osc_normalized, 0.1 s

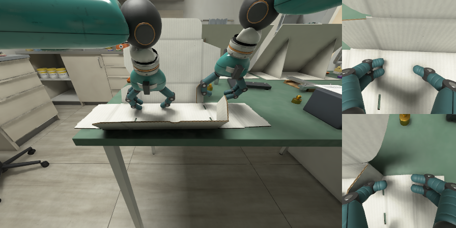R 594 -161 33, 33 7 -94, 1 -100 -7, 45, tips 0 -32 130, 12 31 131, -12 31 130. L 561 64 13, 44 5 -90, 2 -100 -5, 58, tips 0 37 135, 12 -38 139, -12 -38 138. Base. Head 0 32. Camera 196 0 203, 85 0 -52, 0 -100 0

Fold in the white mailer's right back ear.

[0.032, 0.045, -0.032, -0.005, 0.022, -0.001, 0.28, 0.000, 0.000, 0.000, 0.000, 0.000, 0.000, 0.000, 0.000, 0.000, 0.000, 0.000, 0.000, 0.000, 0.000, 0.000, -0.10, 0.000, 0.000, 0.000, 0.000, 0.000, 0.000, 0.000, 0.000, 0.000, 0.000, 0.000, 0.000, 0.000, 0.000]
